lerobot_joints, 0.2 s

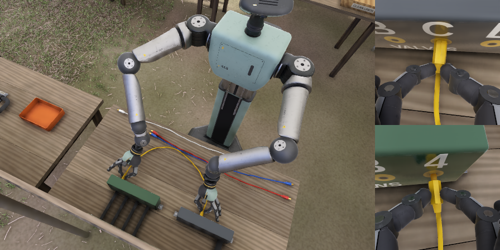R joints 82 36 -128 83 -20 -36 -147, 699 -283 899, 67 -11 -74, 4 -98 18, 9, tips 0 -16 144, 23 78 145, 0 10 146, -23 78 145. L joints 83 17 -126 83 -49 -40 -110, 648 155 896, 58 19 -79, 11 -98 -16, 1, tips 0 11 143, 23 -79 144, 0 -8 146, -23 -79 145. Torso joints 880. Base. Camera 941 143 2148, -46 -20 -86, -49 87 6
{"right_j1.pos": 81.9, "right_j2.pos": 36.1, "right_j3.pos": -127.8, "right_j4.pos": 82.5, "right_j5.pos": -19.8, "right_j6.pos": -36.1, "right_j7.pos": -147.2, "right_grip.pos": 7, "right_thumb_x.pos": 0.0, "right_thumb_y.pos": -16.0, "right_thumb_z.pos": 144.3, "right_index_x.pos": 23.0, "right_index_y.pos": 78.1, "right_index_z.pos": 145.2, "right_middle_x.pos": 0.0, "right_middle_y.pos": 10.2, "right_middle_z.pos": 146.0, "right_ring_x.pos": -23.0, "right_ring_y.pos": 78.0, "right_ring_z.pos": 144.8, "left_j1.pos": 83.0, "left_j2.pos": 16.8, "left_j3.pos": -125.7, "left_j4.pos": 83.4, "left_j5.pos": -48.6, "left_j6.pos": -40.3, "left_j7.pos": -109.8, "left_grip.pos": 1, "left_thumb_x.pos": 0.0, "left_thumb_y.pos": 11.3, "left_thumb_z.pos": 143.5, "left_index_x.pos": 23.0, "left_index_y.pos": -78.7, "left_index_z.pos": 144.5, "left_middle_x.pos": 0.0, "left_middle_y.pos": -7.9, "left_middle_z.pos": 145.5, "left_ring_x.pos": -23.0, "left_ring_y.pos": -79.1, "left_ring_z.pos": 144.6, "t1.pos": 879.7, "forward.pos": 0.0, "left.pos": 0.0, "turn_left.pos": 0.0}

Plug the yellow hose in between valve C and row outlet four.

{"right_j1.pos": 81.6, "right_j2.pos": 35.1, "right_j3.pos": -127.5, "right_j4.pos": 80.5, "right_j5.pos": -19.7, "right_j6.pos": -35.0, "right_j7.pos": -147.3, "right_grip.pos": 0, "right_thumb_x.pos": 0.0, "right_thumb_y.pos": 3.0, "right_thumb_z.pos": 135.3, "right_index_x.pos": 23.0, "right_index_y.pos": 77.8, "right_index_z.pos": 145.3, "right_middle_x.pos": 0.0, "right_middle_y.pos": -16.8, "right_middle_z.pos": 131.0, "right_ring_x.pos": -23.0, "right_ring_y.pos": 78.6, "right_ring_z.pos": 144.5, "left_j1.pos": 83.0, "left_j2.pos": 16.8, "left_j3.pos": -125.7, "left_j4.pos": 83.4, "left_j5.pos": -48.7, "left_j6.pos": -40.3, "left_j7.pos": -109.8, "left_grip.pos": 0, "left_thumb_x.pos": 0.0, "left_thumb_y.pos": -28.3, "left_thumb_z.pos": 113.5, "left_index_x.pos": 23.0, "left_index_y.pos": -78.6, "left_index_z.pos": 144.5, "left_middle_x.pos": 0.0, "left_middle_y.pos": 45.5, "left_middle_z.pos": 91.4, "left_ring_x.pos": -23.0, "left_ring_y.pos": -79.0, "left_ring_z.pos": 144.7, "t1.pos": 879.8, "forward.pos": -0.1, "left.pos": 0.0, "turn_left.pos": 0.0}
